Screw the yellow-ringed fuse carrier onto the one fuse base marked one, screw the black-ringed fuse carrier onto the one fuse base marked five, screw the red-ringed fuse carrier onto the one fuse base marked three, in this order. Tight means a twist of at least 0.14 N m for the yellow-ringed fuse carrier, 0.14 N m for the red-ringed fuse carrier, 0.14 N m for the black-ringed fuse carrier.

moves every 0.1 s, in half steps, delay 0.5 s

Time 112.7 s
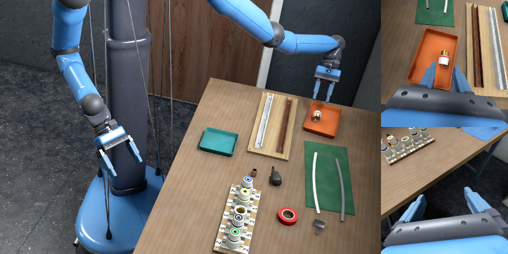C539 R468772527552565445429497429094e402727631 L650774641479576439405500532040e589708651

L483538442
L493540467
L499526487
L504510498
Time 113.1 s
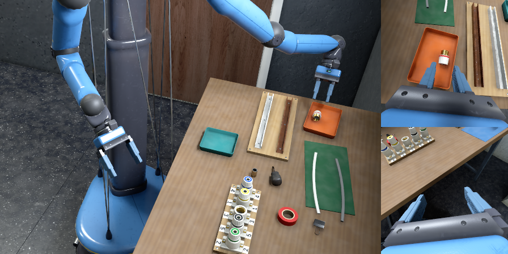C539 R468772527552565445429497429094e402727631 L649774639479577439405500532040e588711649

L504508500
L500516500
L498522499
L500520500
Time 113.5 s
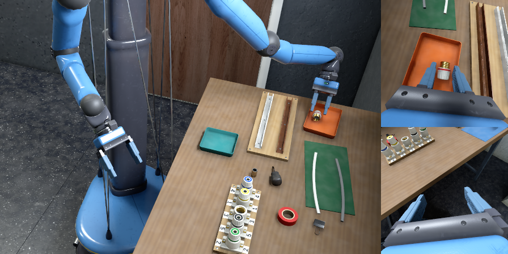C539 R468772527552565445429497429094e402727631 L647782630479577439405500532040e586714645

L502512501
hold
hold
hold
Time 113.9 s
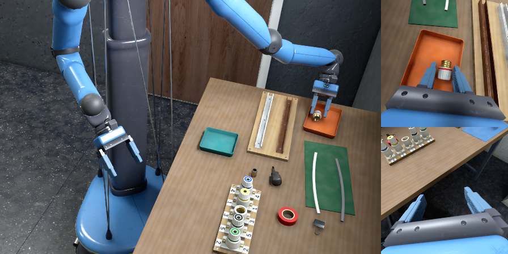C539 R468772527552565445429497429094e402727631 L647785630479577439405500532040e588712645

L500502500500500500460
hold
hold
hold
